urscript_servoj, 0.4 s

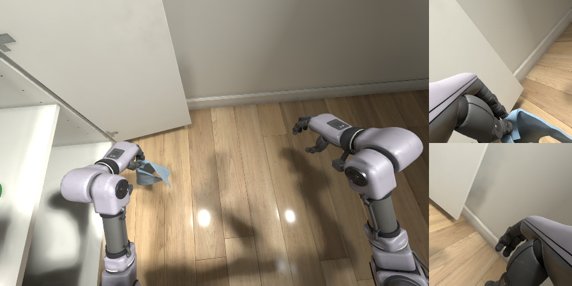R joints 0 37 139 44 -86 13, 430 -281 471, 4 11 -99, 92 37 8, 48, tips 15 15 124, 23 78 125, 5 78 125, -14 78 122, -35 79 109. L joints -7 4 135 13 -86 -10, 411 246 380, 8 -3 -100, -96 28 -9, 0, tips 19 -37 125, 21 -53 126, 5 -48 126, -11 -47 122, -28 -48 110. Torso joints 13. Base. Camera 216 -2 1020, 36 -1 -93, -4 -100 0
servoj([0.0081, 0.6420, 2.4213, 0.7762, -1.4952, 0.2196]) # right
rq_move(128) # right
set_thumb([0.015, 0.015, 0.124]) # right
set_index([0.023, 0.078, 0.125]) # right
set_middle([0.005, 0.078, 0.125]) # right
set_ring([-0.014, 0.078, 0.122]) # right
set_little([-0.035, 0.079, 0.109]) # right
servoj([-0.1308, 0.0677, 2.3505, 0.2331, -1.4993, -0.1748]) # left
rq_move(255) # left
set_thumb([0.019, -0.037, 0.125]) # left
set_index([0.021, -0.053, 0.126]) # left
set_middle([0.005, -0.048, 0.126]) # left
set_ring([-0.011, -0.047, 0.122]) # left
set_little([-0.028, -0.048, 0.110]) # left
set_torso([0.013])
set_base([0.000, 0.000, 0.0000])

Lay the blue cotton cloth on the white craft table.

servoj([0.0060, 0.6402, 2.4194, 0.7742, -1.4931, 0.2167]) # right
set_ring([-0.013, 0.078, 0.122]) # right
servoj([-0.1316, 0.0670, 2.3488, 0.2332, -1.4974, -0.1763]) # left
set_thumb([0.020, -0.075, 0.104]) # left
set_index([0.019, -0.030, 0.115]) # left
set_middle([0.005, -0.037, 0.119]) # left
set_ring([-0.010, -0.047, 0.122]) # left
set_little([-0.029, -0.048, 0.110]) # left
set_torso([0.019])
set_base([0.000, 0.000, 0.0002])
